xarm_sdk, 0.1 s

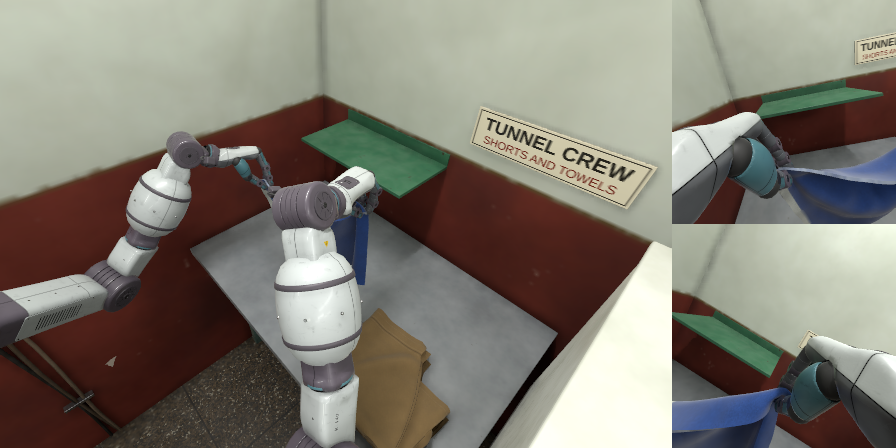R 866 -101 442, 46 7 -88, 89 -1 46, 0, tips 21 45 154, 28 68 156, 5 64 155. L 877 287 322, 30 -37 -88, -95 -10 -29, 0, tips 20 -48 153, 31 -63 155, 5 -63 156. Base. Camera 364 -480 952, 55 50 -67, 68 -74 0
right.set_servo_cartesian([866.0, -100.5, 442.4, 152.2, -3.8, 91.5])
right.set_gripper_position(2)
right.move_thumb(20.8, 45.3, 153.8)
right.move_index(28.2, 67.6, 155.5)
right.move_middle(5.1, 64.4, 154.6)
left.set_servo_cartesian([877.2, 286.9, 321.8, -161.8, -22.6, -91.3])
left.set_gripper_position(0)
left.move_thumb(20.1, -47.9, 153.2)
left.move_index(31.0, -63.3, 154.6)
left.move_middle(5.1, -62.5, 155.6)
base.move(0.0, 0.0, 0.0)

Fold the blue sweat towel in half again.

right.set_servo_cartesian([863.5, -101.8, 421.1, 154.3, -4.1, 90.9])
right.set_gripper_position(0)
right.move_thumb(24.0, 74.4, 142.7)
right.move_index(28.6, 47.5, 147.2)
right.move_middle(6.6, 56.5, 150.0)
left.set_servo_cartesian([877.4, 297.7, 337.3, -161.1, -17.0, -90.5])
left.move_thumb(24.4, -75.1, 142.3)
left.move_index(28.8, -45.9, 146.6)
left.move_middle(6.7, -52.0, 149.3)
base.move(-0.2, 0.0, 0.0)
